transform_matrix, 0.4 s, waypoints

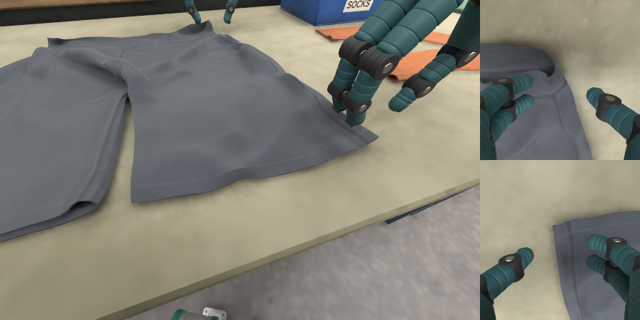R 361 -94 45, -5 8 -100, -48 87 9, 54, tips 0 -36 146, 12 35 147, -12 35 146. L 665 186 42, -1 10 -100, 44 -89 -9, 54, tips 0 36 146, 12 -35 147, -12 -35 147. Base. Head 12 52. Camera 175 15 149, 60 13 -79, 21 -98 0
right matrix: -0.875 -0.481 -0.046 0.361 -0.483 0.872 0.076 -0.094 0.003 0.089 -0.996 0.045; gripper: 0.054; thumb: 0.000 -0.036 0.146; index: 0.012 0.035 0.147; middle: -0.012 0.035 0.146
left matrix: 0.897 0.442 -0.008 0.665 0.440 -0.892 0.099 0.186 0.037 -0.092 -0.995 0.042; gripper: 0.054; thumb: 0.000 0.036 0.146; index: 0.012 -0.035 0.147; middle: -0.012 -0.035 0.147
base: 0.000 0.000 0.000
head: 0.209 0.907

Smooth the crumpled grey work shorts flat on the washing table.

right matrix: -0.876 -0.481 -0.045 0.361 -0.483 0.872 0.077 -0.094 0.002 0.089 -0.996 0.025
left matrix: 0.897 0.442 -0.006 0.666 0.440 -0.892 0.100 0.185 0.039 -0.092 -0.995 0.022
